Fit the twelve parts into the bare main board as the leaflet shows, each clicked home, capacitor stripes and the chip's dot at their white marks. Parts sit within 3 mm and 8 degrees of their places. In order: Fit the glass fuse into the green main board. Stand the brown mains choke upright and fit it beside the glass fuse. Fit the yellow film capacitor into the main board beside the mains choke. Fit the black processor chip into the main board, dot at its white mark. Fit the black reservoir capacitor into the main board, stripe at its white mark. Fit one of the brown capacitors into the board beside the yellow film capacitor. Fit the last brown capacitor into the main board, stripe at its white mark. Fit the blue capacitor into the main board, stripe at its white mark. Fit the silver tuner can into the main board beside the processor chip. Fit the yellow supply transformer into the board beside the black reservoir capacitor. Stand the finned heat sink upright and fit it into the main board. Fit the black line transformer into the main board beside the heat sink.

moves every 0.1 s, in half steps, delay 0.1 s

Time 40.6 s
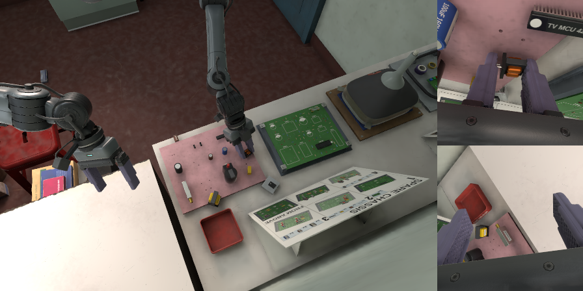C564 R436679303527580447407536507094e334611337 L526740352530587460580500560030e498655455

L500500500500500500514
hold
hold
hold
hold
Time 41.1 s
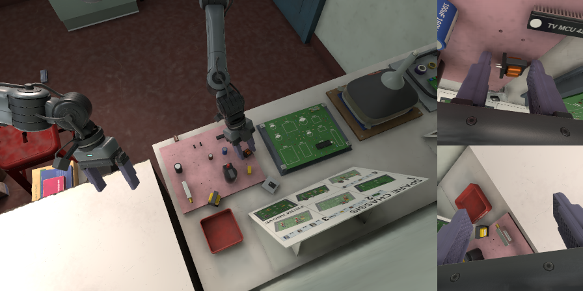C564 R436679303527580447407536507094e334611337 L526740352530587460580500560044e498655455

hold
L500490500
L500464500
L498436499501500498500
L498414493501504496500
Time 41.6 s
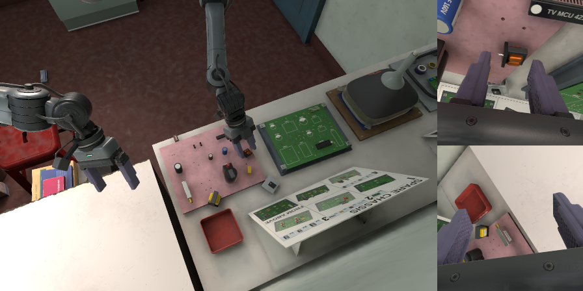C564 R436679303527580447407536507094e334611337 L525734352530587460580500560044e499655456

L496408476498514493500
L494424453492528485500
L489446435487540480500
L485462425485544479500
L485470425482544481500
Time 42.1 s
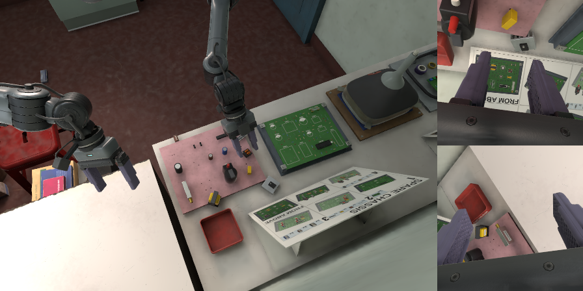C564 R436679303527580447407536507094e334611337 L523714341529580447592493539044e505655458

L483472427479544484500
L484474431479546486500
L480480443480546488500
L478488459483548493500
L477498479489552495500
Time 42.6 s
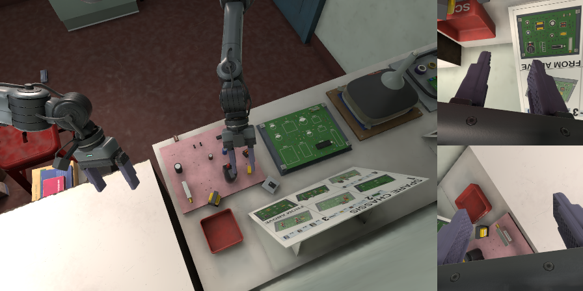C564 R436679303527580447407536507094e334611337 L518708323511565425599483500044e515655453

L478506496495552495500
L479512507497552495500
L485516519501552496500
L498520539506552500500
L515522560512550501500
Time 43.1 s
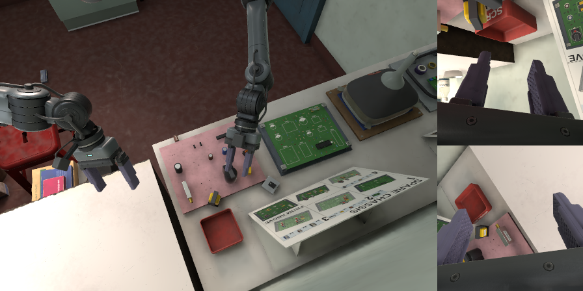C564 R436679303527580447407536507094e334611337 L513710324477563426586478454044e531651450

L534524580520546503500
L547528594526542505500
L552530597528536505500
L547542587528530505500
L535564563519522505500
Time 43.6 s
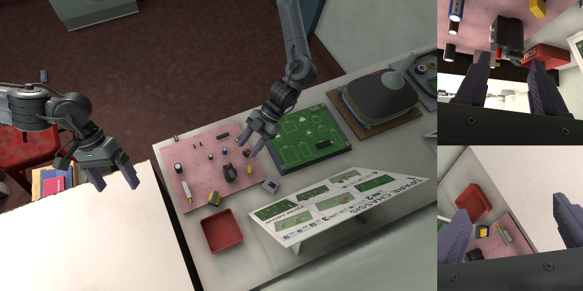C564 R436679303527580447407536507094e334611337 L523717347451574454562493422044e550641449

L521570539512512503500
L507556519
L503536505
L502520501
L500512500
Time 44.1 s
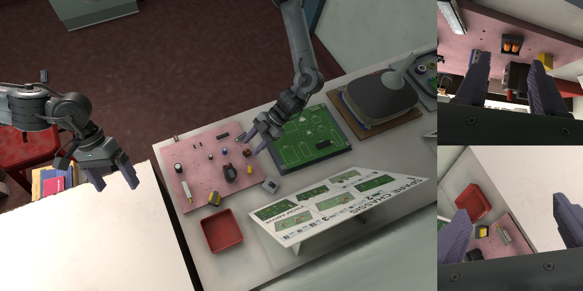C564 R436679303527580447407536507094e334611337 L527732354446576463556500417044e552641441

hold
hold
hold
hold
L498512499502494501500
L496524499501490502500
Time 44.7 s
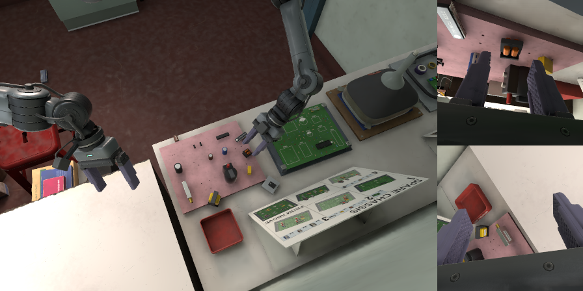C564 R436679303527580447407536507094e334611337 L527733354446576463556500417044e551641441

L496528501
L500528500500498500500
L502516499
hold
hold
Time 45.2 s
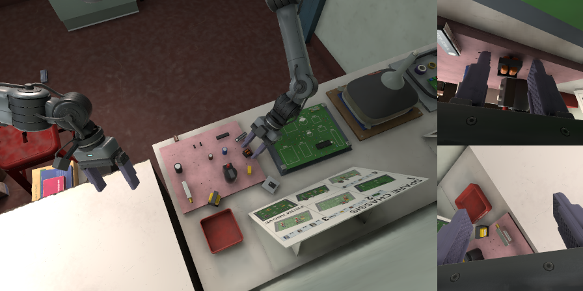C564 R436679303527580447407536507094e334611337 L526739353447575461559501420044e549643438

L500502500500500500460
L500500500500500500460
L500500500500500500460
hold
L500500500500500500465
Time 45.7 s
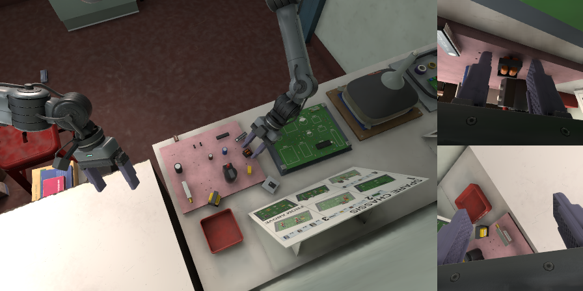C564 R436679303527580447407536507094e334611337 L527739354447575461560501420035e549643439

hold
hold
hold
hold
hold
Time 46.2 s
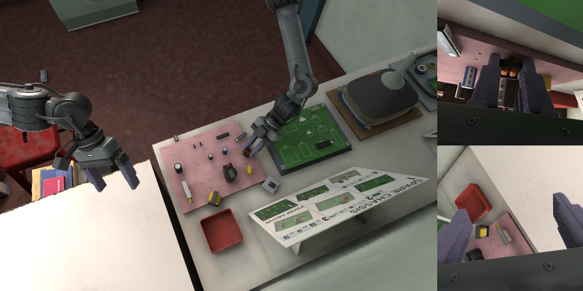C564 R436679303527580447407536507094e334611337 L527739354447575461560501420025e549643439

L498500499
hold
L498500499
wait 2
L500470500
L500438500499500498500
L508416500495502495500
